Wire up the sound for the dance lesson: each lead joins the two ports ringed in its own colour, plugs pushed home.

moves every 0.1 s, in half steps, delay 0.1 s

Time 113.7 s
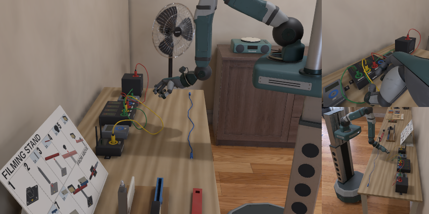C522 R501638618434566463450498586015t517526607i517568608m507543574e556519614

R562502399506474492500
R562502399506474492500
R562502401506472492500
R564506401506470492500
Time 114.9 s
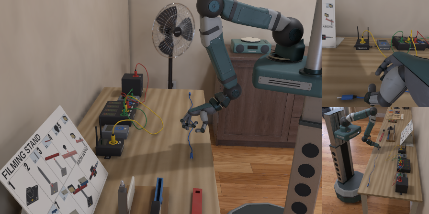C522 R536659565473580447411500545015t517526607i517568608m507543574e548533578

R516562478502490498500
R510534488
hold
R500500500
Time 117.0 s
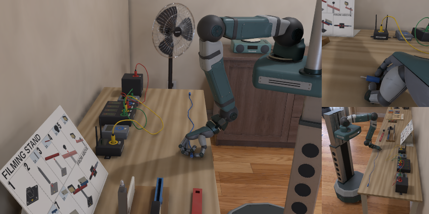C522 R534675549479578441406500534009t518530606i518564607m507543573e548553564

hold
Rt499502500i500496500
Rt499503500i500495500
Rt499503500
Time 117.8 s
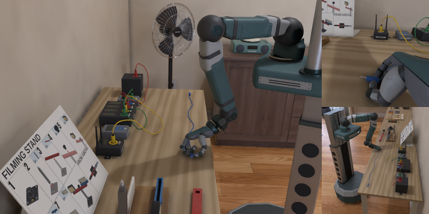C522 R534676549479578441406500534002t518533606i518558608m507543573e548553564

Rm500500497
Rt500506498i501494498m500500497
Rm500500497
Rm500500497
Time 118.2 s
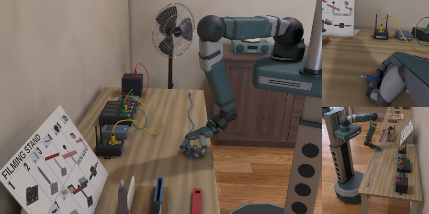C522 R534676549479578441406500534001t518534606i519556607m507543569e548553564

Rm500500497
R500498500t500508496i501493496m500500497
R500490500t501513493i502488493m500501498
R500478502t502515491i503486491m500501498
R496462504502500502500t501511494i501490495m500501498
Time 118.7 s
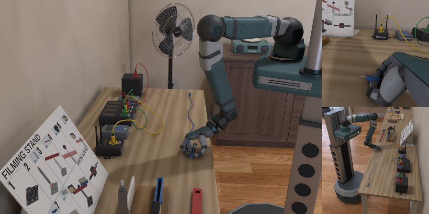C522 R534675549479578441406500534000t518534606i519556607m507544565e548552564

R490450506504498504500t501508496i500494497m500501498
R484446508512492508500
R480448510520486512500
R474452514526484516500
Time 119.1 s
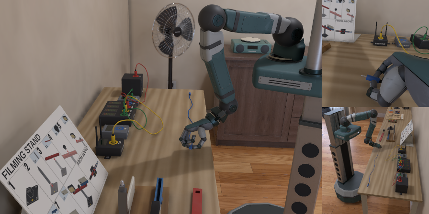C522 R532666550478579443405496532001t518534606i519556607m507545563e549542565

R470456517528482517500
R466458517528482517500
R464462519528484515500
R464464521528486515500
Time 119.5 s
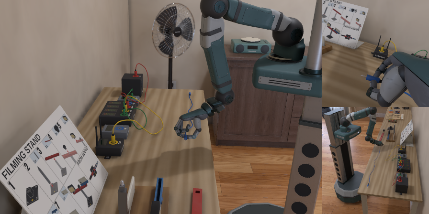C522 R526657554475587457404480518001t518534606i519556607m507545563e551532569

R462466521528484515500
R460470523530486515500
R458474525530486515500
R458478527532486515500
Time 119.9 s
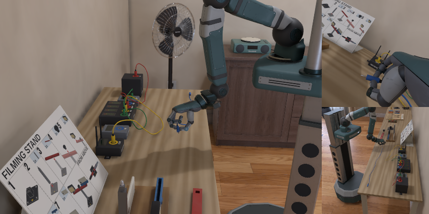C522 R518650559469591473405468502001t518534606i519556607m507545563e553524574

R458482527532486513500
R458484527532488513500
R456486527532488513500
R457488529532488513500
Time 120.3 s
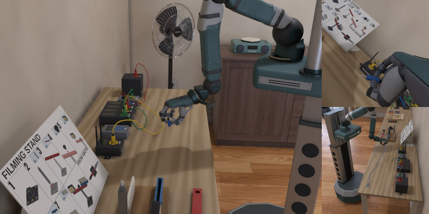C522 R509646565462592490409460484001t518534606i519556607m507545563e553521578

R457490529534488513500
R457492531534488513500
R457494531534488513500
R457496529534488513500
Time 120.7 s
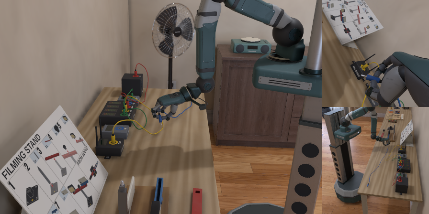C522 R500644571453588508415458466001t518534606i519556607m507545563e553520581

R457498531534490511500
R457498531534490511500
R457496531534490511500
R457496529536490511500
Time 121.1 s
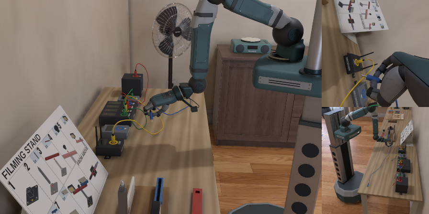C522 R491643578445580525422462450001t518534606i519556607m507545563e552522584

R457498529536490511500
R457502529536490511500
R455502529536490509500
R455504529536492509500
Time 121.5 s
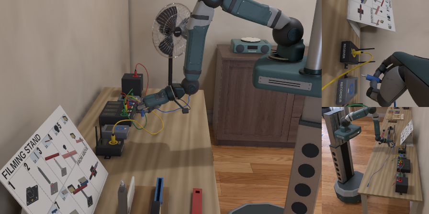C522 R481642585437567539429471436001t518534606i519556607m507545563e550526587

R454508527536492509500
R454512525536490509500
R452514523538492509500
R452516521536492509500t501509495
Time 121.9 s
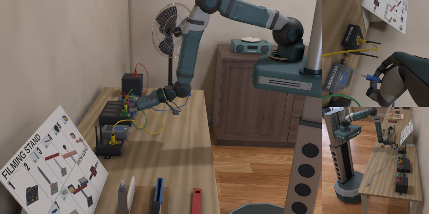C522 R471643591430551550435485425001t518534606i519556607m507545563e547532589

R452520519532494507500
R456522515520496504500t501511494i501491495
R462522511510500502500t502512493i502489494
R476514504t502514492i503488493
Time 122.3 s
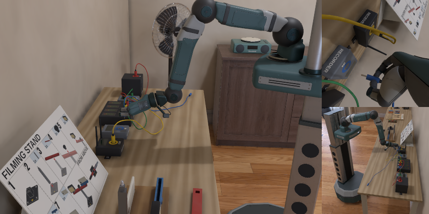C522 R461647595426536556439499420001t518535606i519556607m507545563e545540590

Rt501513493i502489494
R500500500500500500500t500509496i501493497m500500499
Rt500507496i501494497
Ri499493497
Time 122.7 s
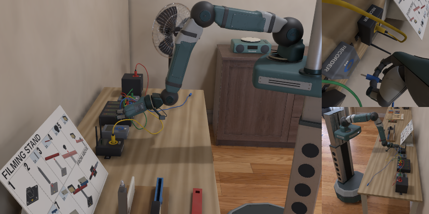C522 R458648596425535557439500420001t519535606i521556607m507545563e544543591

hold
hold
hold
hold
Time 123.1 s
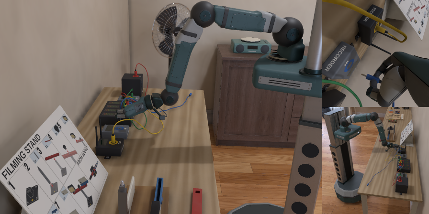C522 R458649596425535557439500420001t519535606i519556608m507545562e544543591

R496510498498500500500
R492520496496500500500
R490530496494500500500
R490534496494502500500
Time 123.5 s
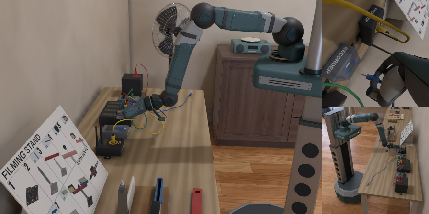C522 R458651596426535557439499421001t519535606i519556608m507545562e544546591

R494532496
R496522498498500500500
R498516498
R500514500
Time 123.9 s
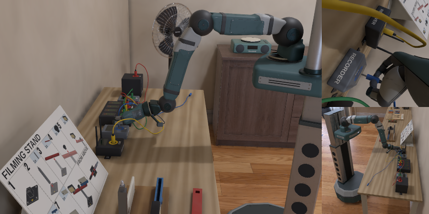C522 R456657595426537556439497421001t519535606i519556608m507545562e543552591

R502510500
R504506504t501508496i502492495m500500501
R504508504t501510496i502490494
R504510504t501511495i502488493
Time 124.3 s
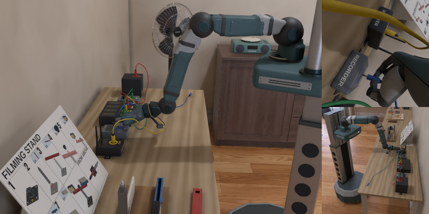C522 R456658595426537556439496421001t518535605i519556608m507545562e543553591

Rt501513493i502487492
Rt502515492i503486491
Rt502516491i501483488
Ri502484489
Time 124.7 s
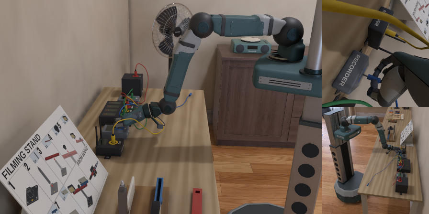C522 R456658595426537556438496421000t517536605i520556608m507545563e543554591

hold
hold
R502500502
R502492502
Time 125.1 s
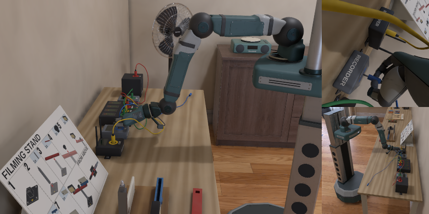C522 R457659595426537556438496421000t517536605i519556607m507545563e543554591

R500486502
R500480502500500500500t503514493i503486491
Rt503510495i502489493m500500499
R500494502t502506497i501493496
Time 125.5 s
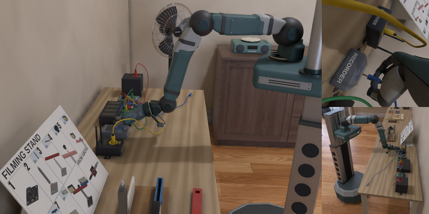C522 R457656596426537556438497421000t518536605i519556607m507545563e543551591

hold
hold
hold
R502502502496502494500
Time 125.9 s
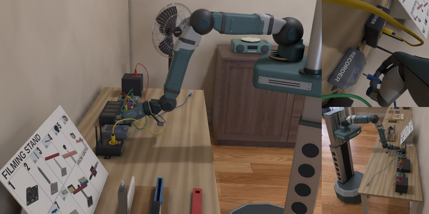C522 R457656596426537556438497421001t519535606i519556607m507545562e543550591

R506506502492504490500
R506508502494502492500
R504512502498502496500
R500512500
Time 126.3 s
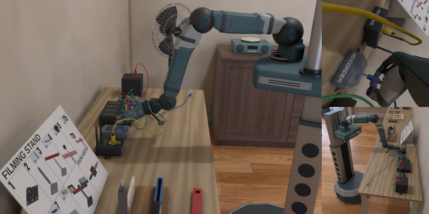C522 R458657596429542556437497422001t519535606i519556607m507545562e543549591

R500512500
R500508498500500500500
R498504498
R496504498
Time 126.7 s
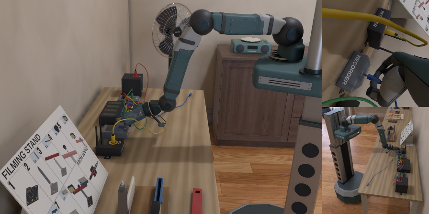C522 R458659596429543556437497422001t519535606i519556607m507545562e543551591

R498506498
R500506498
R500504500t501508497i502491495m500500501
Rt501510496i502489494
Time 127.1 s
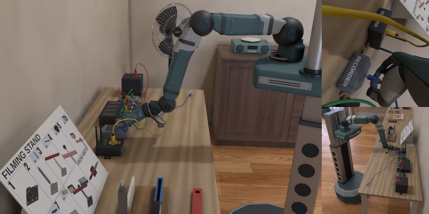C522 R457660596429543556437497422001t518535605i519556607m507545562e543552591

Rt502512494i503488492
Rt502514493i502486491
Rt503518490i504483488
R498504500t503520489i504482487
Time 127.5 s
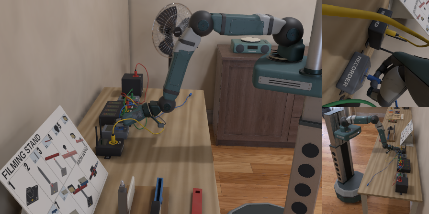C522 R457660596429543556437497422000t518535605i519555607m507545563e543552591

Rt503521488i504480486
R498508500496502500500
R500510500490504502500t504519489i504482487
R500516502486506504500t503516492i503485490m500500499
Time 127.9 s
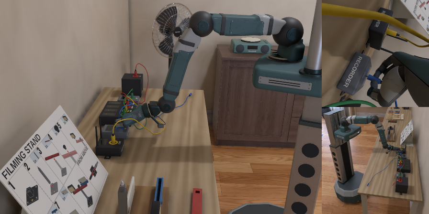C522 R457661596429544556437496423000t517535606i519555607m507545563e543553591

R502520502484506504500t504518490i503483488
R502526500482506504500t505520489i504481487
R502528500482506504500t506521488i504480486
R502524500t505521487i504481487
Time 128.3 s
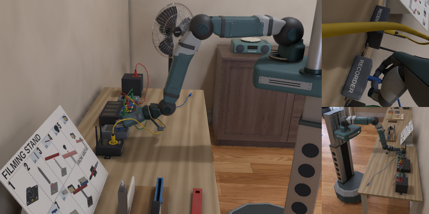C522 R457663596430547553434485426000t515535606i519555607m507545562e542556591

Rm500500501
R500522500500500498500
hold
R500518502
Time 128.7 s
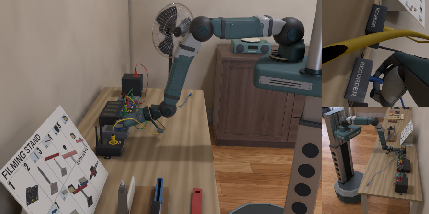C522 R457664596430549552433480428000t512536605i519555607m507545563e542558592

R500512502
R500506500t506516491i503485490
R500504500t502505497i501494497
R500500500t500499500i500501500
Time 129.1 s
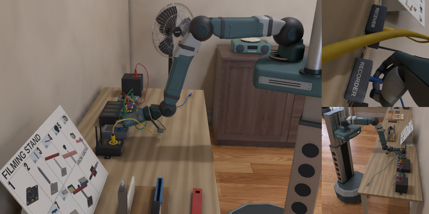C522 R457663596430549552433481428000t512536605i519555607m507545563e542557591

Rt500497500i500503500
R500498500t500495500i500504500
R508492494t503491500i499509499m500499505
R522480488500498500500t504492501i498508500m500499506
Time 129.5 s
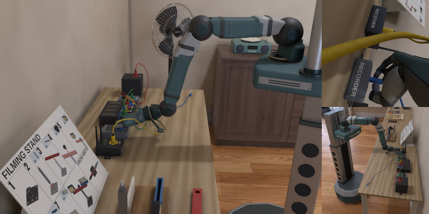C522 R458663595430549552433481428005t512532605i519559608m507545563e542556591

R536460479500496500500t504498501i499505500m499500506
R544440477500496500500t503501501m499500506
R548418481498496498500t502502500m500499505
R552406495498500496500t501500500i500501500
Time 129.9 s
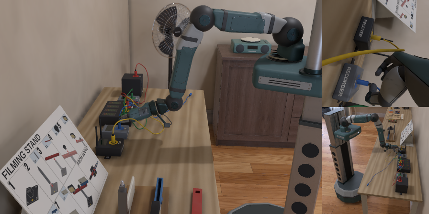C522 R465654591429549550435481426012t516528606i517566607m506544571e543547589

R559414527496506492500m500500502
R563436559494512490500t500499500
R564462587494518490500
R560484601494522490500
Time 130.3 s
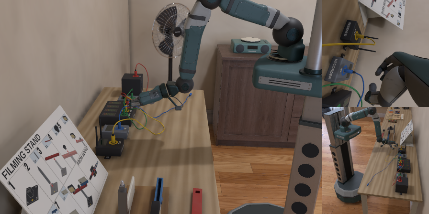C522 R477638597434555552430482430013t517527606i517567607m506543574e549527591

R556496607494524490500
R554500609494526490500
R556500609494526490500
R554500609492528492500
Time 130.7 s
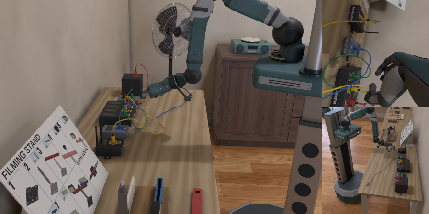C522 R490638618448562559419484444013t517527606i517567607m506544574e553520602

R554500609492528492500
R554500611492528492500
R556500611492528492500
R556502609492530492500
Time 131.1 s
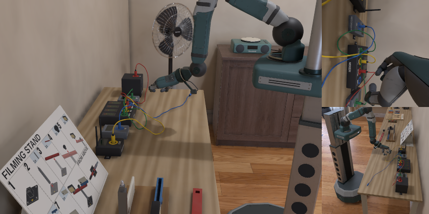C522 R501638640463568564409486462013t517527606i517567607m506544574e558516614

R556502609492530492500
R554500609492530492500
R556500611492530492500
R556500609492530494500
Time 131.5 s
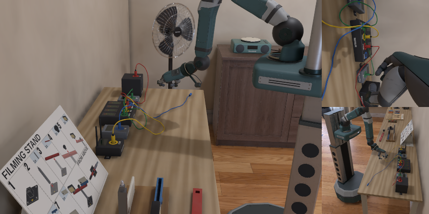C522 R513639661481574565402489483013t517527606i517567607m506544574e564514626

R556500611490530494500
R556500609490530494500
R556500611490530496500
R558502609490530496500
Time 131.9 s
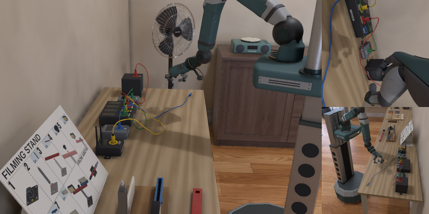C522 R525639683497579562400493504013t517527606i517567607m506544574e572512637

R558508609490528496500
R556516607490526496500
R554534603490526496500
R552550595490524498500
